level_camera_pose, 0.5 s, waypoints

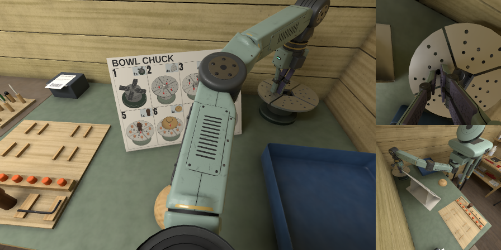R 334 356 554, 0 100 0, 96 0 29, 8. Base. Head -2 45. Camera 1330, 0 71 71, 100 0 0
R583589388500600500596500529008 B500500500 E500500

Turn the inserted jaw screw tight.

R582589389500600500563500422000 E499500
